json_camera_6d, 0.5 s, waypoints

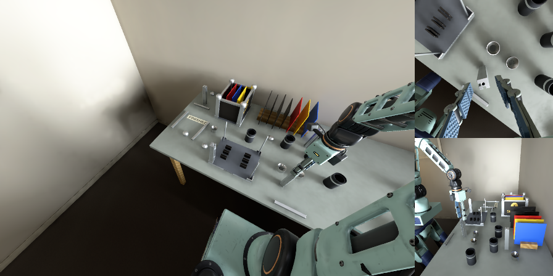R 380 124 561, 1 61 79, 89 -37 28, 52. Base. Head 28 52. Camera 698, 0 -62 -79
{"arm": {"position": [0.380, 0.124, 0.561], "rotation": [-0.466, -0.700, 0.542, 0.885, -0.374, 0.278], "gripper": 0.052}, "base": [0.000, 0.000, 0.000], "head": [0.488, 0.908]}

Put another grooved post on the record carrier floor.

{"arm": {"position": [0.378, 0.145, 0.588], "rotation": [-0.457, -0.703, 0.544, 0.889, -0.367, 0.273], "gripper": 0.052}, "base": [0.000, 0.000, 0.000], "head": [0.488, 0.908]}
